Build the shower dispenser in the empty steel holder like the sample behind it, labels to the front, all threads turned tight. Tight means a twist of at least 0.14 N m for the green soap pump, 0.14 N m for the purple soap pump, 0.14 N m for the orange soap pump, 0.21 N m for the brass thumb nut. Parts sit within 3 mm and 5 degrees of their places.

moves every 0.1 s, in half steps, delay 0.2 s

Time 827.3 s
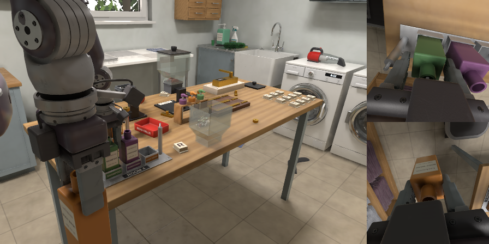C524 R466568324500600500426500568049e442446333 L443610431500600500573500568063e418487427

R498496512500496500500 L498488500
R500496526500492500500 L498472500
R506496550500484500500 L496448502
R510496572500476500500 L494426504500502500500
R515494600502468498500 L486402518500514500500
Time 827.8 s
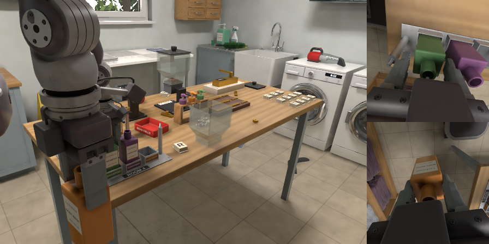C524 R466568327500600500424500565049e442445335 L443606431500600500573500568063e417484426

R517492618502462498500 L474392534500528500503
R517492630502460500500 L460390554500542500500
R517492632502458500500 L448400568500552502500
R519492634504458500500 L442406578502560502500
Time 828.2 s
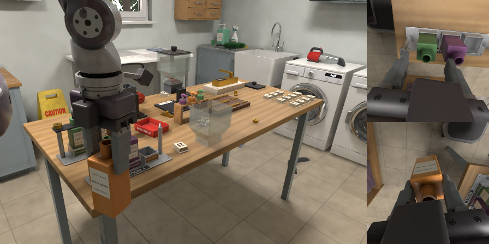C524 R470567348500600499411501545049e443445346 L440586435501600500582499557066e409469428

R517494634504458500500 L438410580502564502505
R511494634504458500500 L438410582502566502500
R505494632504458500500 L438412580502564502500
R501496634504456500500 L438412582502564502500
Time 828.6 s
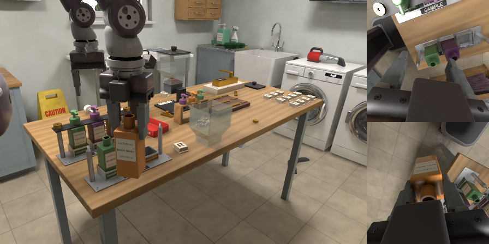C524 R475566375500600499401500516049e445447360 L428567451501600500598499518071e393453434

R497496634502456500500 L440416578502562502503
R493496632502458500500 L448426568502554502500
R489498634502458500500 L458438556502546504500
R487498632504458500500 L470458538502532504500
